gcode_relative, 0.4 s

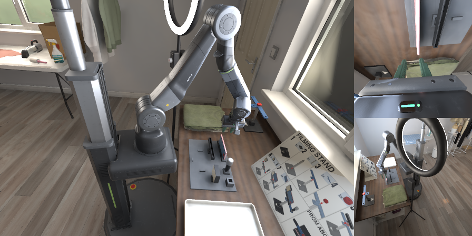R 498 62 132, 9 37 -92, -98 22 0, 34. Base. Camera 32 -608 743, 19 79 -59, 98 -19 6

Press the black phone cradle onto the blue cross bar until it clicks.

G91 G1 X-69.8 Y-38.6 Z-21.0 A5.4 B-0.9 C-0.4 S34.1
